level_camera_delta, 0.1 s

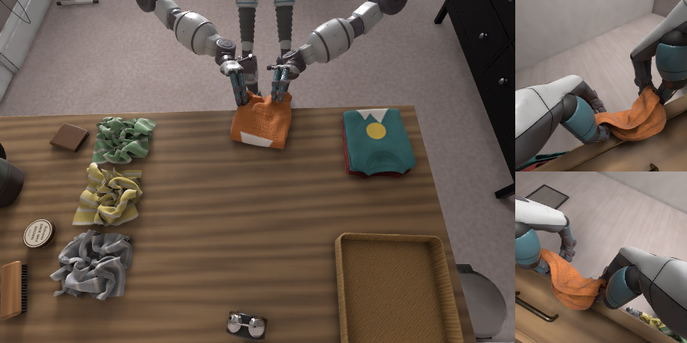R -105 841 666, 19 46 -87, 10 -89 -45, 0, tips 22 46 153, 30 65 156, 7 59 154. L 22 829 658, -23 23 -94, 5 97 23, 28, tips 22 -31 153, 30 -78 155, 6 -80 155. Base. Camera 1641, -5 91 41, 100 6 0

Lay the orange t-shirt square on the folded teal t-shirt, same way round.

R500500500t504537483i498472486m499489493 L500501500501500500490t500495500i500506500m500505500 B500500500
